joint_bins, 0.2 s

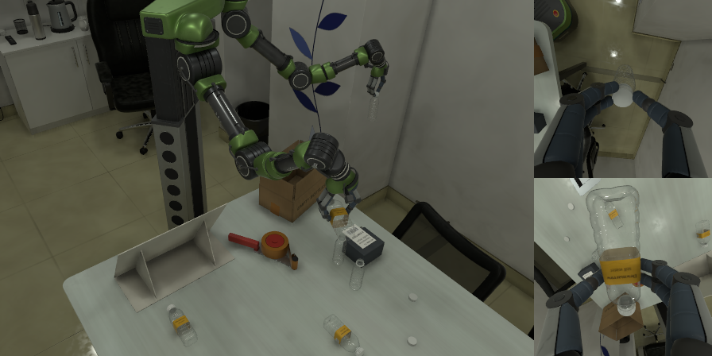R joints 39 51 81 38 -108 134, 608 -568 1240, 0 0 -100, -90 -43 0, 40, tips 0 -30 145, 12 28 146, -12 28 146. L joints 19 42 74 -22 -82 -148, 696 472 1108, 0 0 -100, 58 81 0, 21, tips 0 21 145, 12 -14 146, -12 -20 146. Torso joints 733. Base. Camera 608 -1559 2131, -16 77 -62, 97 22 2

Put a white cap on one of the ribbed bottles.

128 128 128 128 128 128 51 128 128 128 128 128 128 128 128 128 128 128 128 128 128 128 12 128 128 128 128 128 128 128 128 128 128 125 129 135
